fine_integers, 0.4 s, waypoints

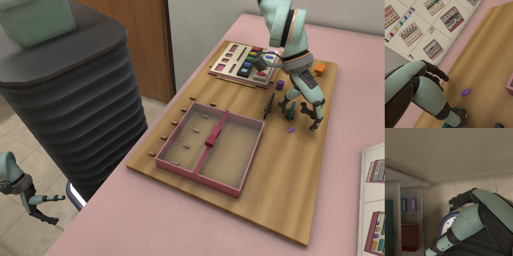R 136 -236 551, 67 57 -47, -5 -60 -80, 81, tips 13 -10 103, 18 89 104, 3 90 105. L 566 276 845, -1 -7 -100, -100 8 0, 41, tips 13 -3 100, 13 -77 103, 5 -37 62. Base. Camera 661 -176 1255, -47 48 -74, 74 68 -2
13571,-23572,55143,-21107,4601,-7844,8060,1266,-1046,10327,1779,8907,10424,341,8968,10526,56573,27587,84547,20952,-22702,687,4137,1300,-314,9976,1277,-7735,10311,525,-3687,6240,0,0,0

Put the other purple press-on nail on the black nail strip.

13553,-23588,55142,-21099,4604,-7842,8060,1258,-1031,10331,1785,8896,10429,337,8961,10529,56912,27672,84196,18941,-23310,1511,1773,1415,-2019,9037,1384,-6047,9142,523,-3683,6246,0,-4,-2
